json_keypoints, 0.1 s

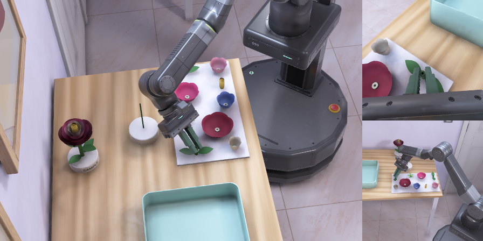R 741 33 42, 13 67 -73, 98 -18 0, 10. Camera 1585 596 1477, -50 -36 -79, -54 84 -4
{"arm": {"points": [726.3, -47.0, 130.5, 726.6, 35.9, 42.4, 756.1, 30.4, 42.5]}}

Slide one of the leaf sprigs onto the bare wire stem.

{"arm": {"points": [725.4, -48.3, 153.3, 727.4, 34.4, 65.2, 755.0, 29.0, 65.3]}}
